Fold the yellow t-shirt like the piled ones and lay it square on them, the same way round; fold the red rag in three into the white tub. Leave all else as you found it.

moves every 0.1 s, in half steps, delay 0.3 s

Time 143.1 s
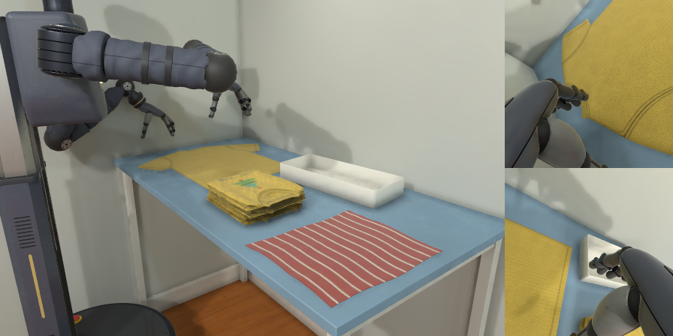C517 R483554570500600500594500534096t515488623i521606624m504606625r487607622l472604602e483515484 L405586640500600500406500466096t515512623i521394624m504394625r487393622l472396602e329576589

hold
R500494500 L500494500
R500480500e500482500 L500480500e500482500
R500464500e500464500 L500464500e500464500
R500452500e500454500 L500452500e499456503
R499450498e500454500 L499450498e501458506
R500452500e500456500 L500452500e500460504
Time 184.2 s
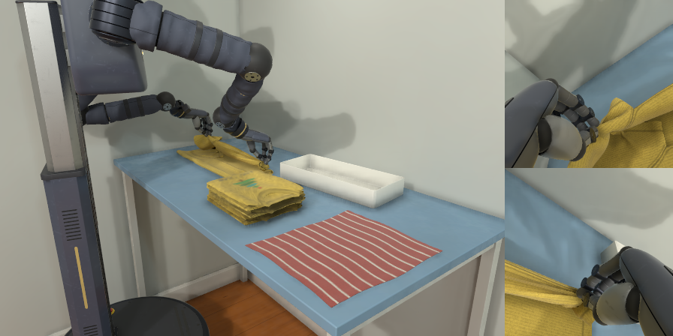C517 R509599582518598509589480541000t515552620i523554625m503554625r488549622l473551609e504511505 L454587638525594524430535437000t515454621i521442625m504445625r488449622l472447609e348555588

R495508496502504496500e496494519 L489528490506490494500e499494465
R499508498e494496520 L490530492506490494500e504498465
R499510498501502497500e493498519 L493530493506488494500e508500464
R497510499501502494500e493500519 L495530496506488494500e513502468
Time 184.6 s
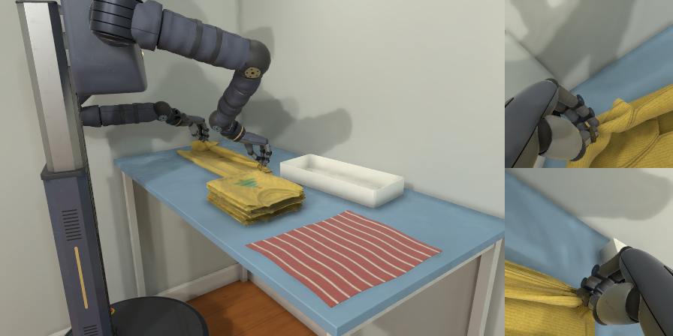C517 R508600581522597510589476539000t515552620i523554625m503554625r488549622l473551609e503509509 L451592636527591530438540433000t515454621i521442625m504445625r488449622l472447609e346553580

R497508499502502496500e492502514 L498524497505492497500e511502476
Le505502490
hold
hold
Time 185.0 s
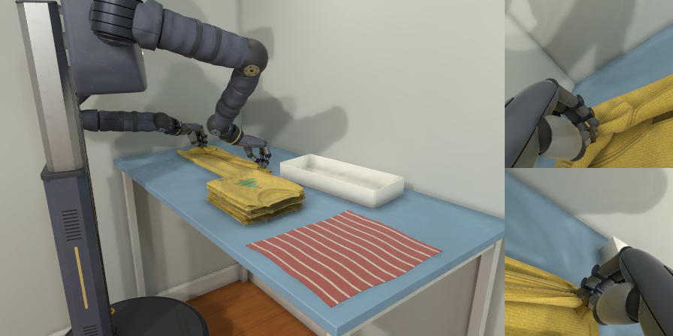C517 R507602581525596511589473537000t515552620i523554625m503554625r488549622l473551609e502509513 L449599635528589536445546430000t515453621i521442625m504445625r488449622l472447609e347553573

hold
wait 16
R500498500 L501498502e496500509
R503498501 L504494502e495500522
R505496504 L509488506e494502532
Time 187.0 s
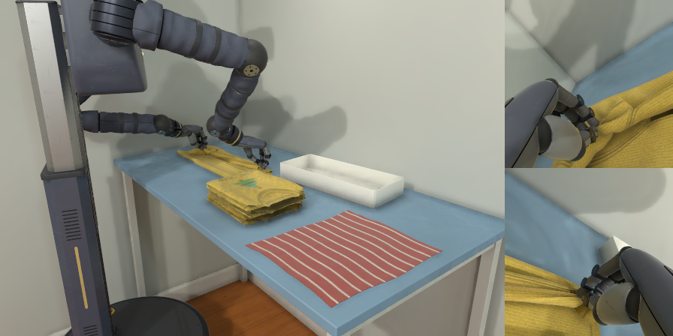C517 R507603581525596511589473537000t515552620i523554625m503554625r488549622l473551609e501509514 L449599635528589537445546430000t515453621i521442625m504445625r488449622l472447609e348553572

R508494505 L511486510500502500500e497504540
R509492506 L514484510498502501500e497504544
R509494506499498498500 L516482511497502502500e500506549
R510494508 L516484511497502502500e503506550
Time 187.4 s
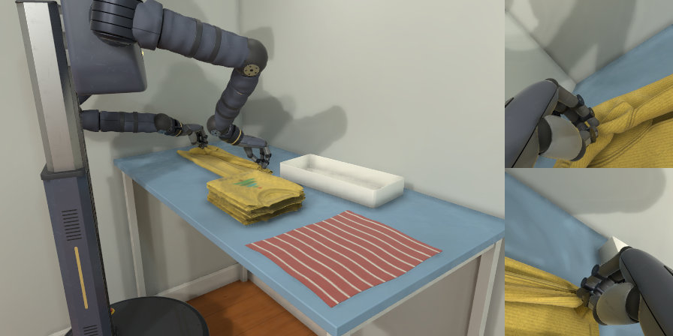C517 R508602581525596511589473537000t515552620i523554625m503554625r488549622l473551609e502508514 L450598635528589537445546430000t515453621i521442625m504445625r488449622l472447609e347553576

R511496507 L516490511497502502500e505504546
R511498507e502504492 L517494513498502501500e510504539
R511500507500498500500e501510490 L517500513498504501500e512506528
R510504505 L515506512497504502500e513508513
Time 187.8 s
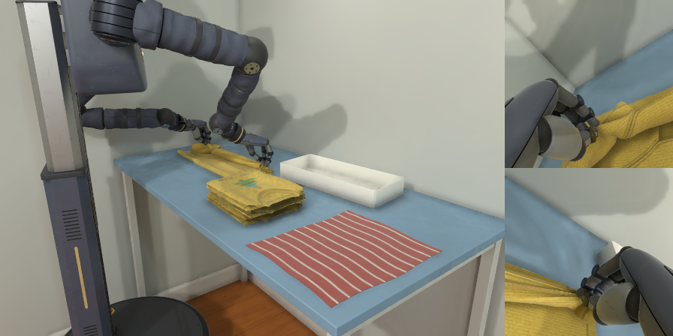C517 R510601582526596510588472538000t515552620i523554625m503554625r488549622l473551609e502507515 L453595638528590535444544430000t515453621i521442625m504445625r488449622l472447609e347554586

R508506505 L514510510e515510502
R505506504500498500500 L511512507
R505504504 L509510506498502501500
R504504502 L505510504
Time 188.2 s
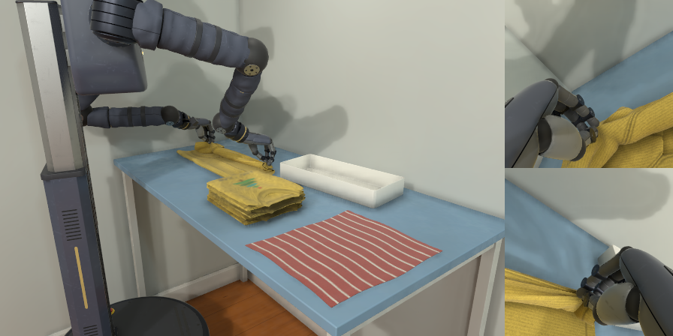C517 R512601584526596511588472538000t515552620i523554625m503554625r488549622l473551609e502508513 L457595640527591532441542431000t515453621i521442625m504445625r488449622l472447609e350556592

L502506503
hold
L500500500
hold
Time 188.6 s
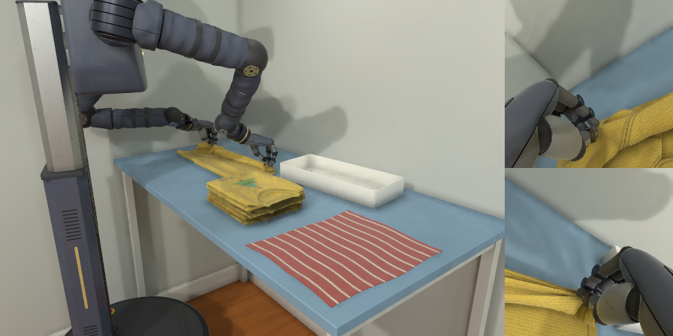C517 R514602585525596511588472539000t515552620i523554625m503554625r488549622l473551609e502509514 L459597642527591531440541431000t515453621i521442625m504445625r488449622l472447609e352557593

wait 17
L500496500
R503498501 L503492501
R504494502499498503500 L505486504
R504492502498498504500e505498490 L509478506498500501500
